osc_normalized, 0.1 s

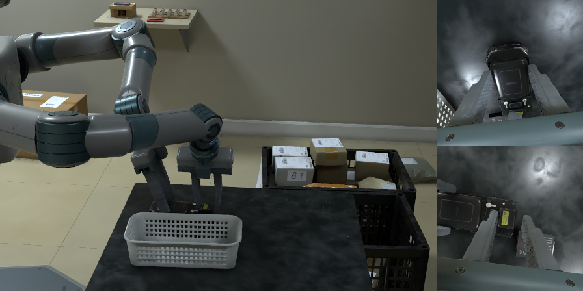R 636 -310 52, 8 33 -94, 98 -22 1, 38. L 531 -281 34, 30 -7 -95, 23 97 0, 57. Camera 511 -1777 840, 9 91 -40, 100 -10 1

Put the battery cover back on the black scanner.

[-0.009, 0.001, -0.035, 0.000, 0.000, 0.000, 0.40, 0.000, 0.000, 0.000, 0.000, 0.000, 0.000, 0.26]
